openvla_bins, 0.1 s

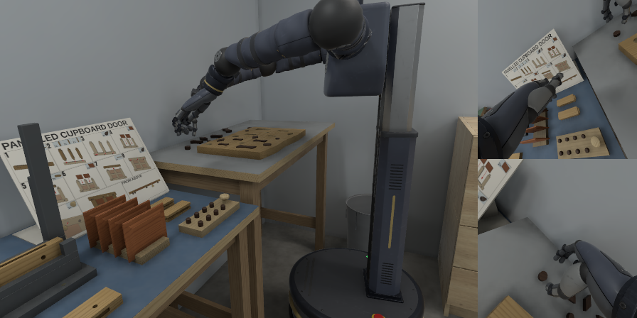R -220 -110 1252, 1 96 28, -96 -7 27, 51, tips 15 14 124, 23 79 126, 6 81 125, -10 41 66, -21 39 59. L -113 -73 876, 5 96 27, 95 3 -30, 0, tips 64 -96 80, 23 -81 105, 5 -84 111, -13 -78 106, -32 -69 91. Base. Camera 1133, -5 -96 -27

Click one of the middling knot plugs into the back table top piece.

128 130 128 129 128 129 132 128 129 128 127 123 128 128 124 128 128 127 129 128 128 128 128 128 128 128 128 128 0 128 128 128 128 128 128 128 128 128 128 128 128 128 128 128 128 128 128
